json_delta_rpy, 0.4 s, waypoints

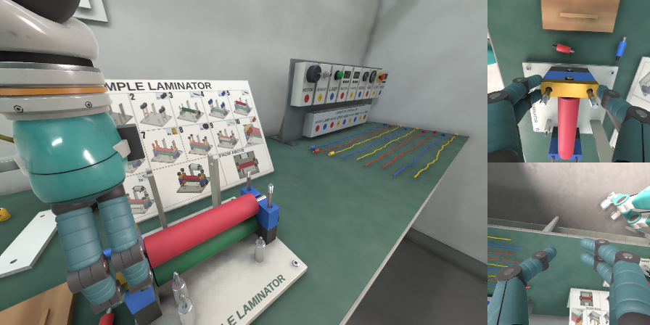R 388 -382 276, 0 0 -100, -71 70 0, 34, tips 0 -26 145, 12 25 147, -12 25 147. L 325 131 100, -1 -1 -100, 82 57 -1, 74, tips 0 47 145, 12 -44 146, -12 -44 147. Base. Head 0 26. Camera 200 0 266, 90 0 -44, 0 -100 0

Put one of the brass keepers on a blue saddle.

{"right": {"position": {"x": 0.3, "y": 0.5, "z": 0.4}, "rotation": {"roll": -0.1, "pitch": 0.0, "yaw": 0.1}, "thumb": {"thumb_x": 0.0, "thumb_y": -0.2, "thumb_z": -0.1}, "index": {"index_x": 0.0, "index_y": 0.1, "index_z": 0.2}, "middle": {"middle_x": 0.0, "middle_y": 0.2, "middle_z": 0.3}}, "left": {"position": {"x": -0.7, "y": 0.6, "z": -2.3}, "rotation": {"roll": 0.8, "pitch": 0.5, "yaw": 0.0}, "grip": 0.64, "thumb": {"thumb_x": 0.0, "thumb_y": 4.3, "thumb_z": 0.0}, "index": {"index_x": 0.0, "index_y": -3.7, "index_z": 0.0}, "middle": {"middle_x": 0.0, "middle_y": -3.6, "middle_z": 0.0}}, "base": {"forward": -0.9, "left": 0.1, "turn_left": 0.0}, "head": {"pan": -0.1, "tilt": 0.0}}
